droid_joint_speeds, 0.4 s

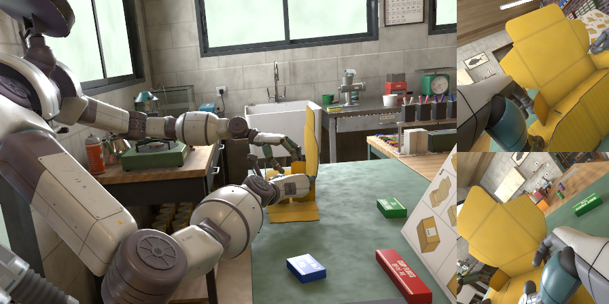R joints 71 40 -64 104 3 -23 137, 784 33 883, 24 93 -26, 96 -26 -5, 19, tips 28 29 133, 29 81 134, 9 54 92. L joints 77 56 -57 84 107 -25 -39, 869 296 859, 35 -34 -87, -70 52 -49, 46, tips 21 -25 153, 30 -92 155, 6 -91 154. Torso joints 421. Base. Camera 388 -1119 1280, 17 96 -23, 98 -20 -9

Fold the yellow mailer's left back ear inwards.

[0.01, 0.00, 0.00, 0.00, 0.00, 0.00, 0.00, 0.82, 0.000, 0.000, 0.000, 0.000, 0.000, 0.000, 0.000, 0.000, 0.000, 0.10, 0.08, -0.16, 0.19, -0.26, 0.01, -0.28, 0.61, 0.000, 0.000, 0.000, 0.000, 0.003, -0.001, 0.000, 0.000, 0.000, -0.002, 0.000, 0.000, 0.000]
